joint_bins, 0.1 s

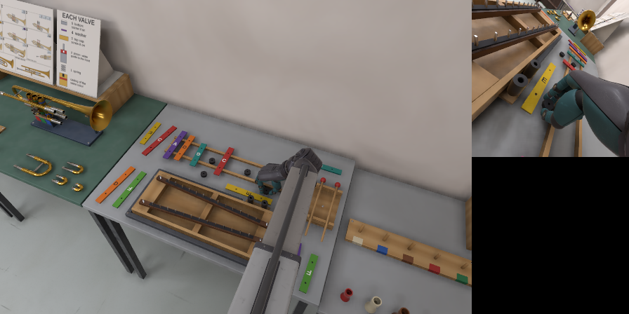R joints -22 73 296 39 -75 -98, 682 386 15, -1 1 -100, -34 94 1, 16, tips 15 31 122, 24 62 123, 6 62 122, -8 30 74, -17 31 65. Torso joints 701. Base. Camera 111 7 1000, 47 44 -76, 69 -73 1

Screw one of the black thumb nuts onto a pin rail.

128 128 128 128 128 128 5 128 128 128 128 128 128 128 128 128 128 128 127 128 127 127 128 128 128 128
